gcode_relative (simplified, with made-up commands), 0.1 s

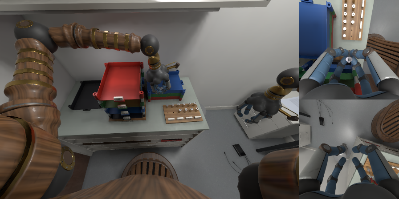R 438 -562 213, -9 -9 -99, 35 93 -12, 38, tips 0 -29 179, 28 0 179, 0 29 179, -29 0 179. L 538 -31 289, 2 -27 -96, -53 -82 22, 13, tips 0 16 178, 17 0 177, 0 -16 178, -16 0 177. Base. Head 5 54. Camera 109 4 764, 59 6 -81, 9 -100 0

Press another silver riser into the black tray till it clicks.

T2 G91 G1 X0.8 Y15.3 Z17.7 A1.0 B-0.9 C0.3 S0.0
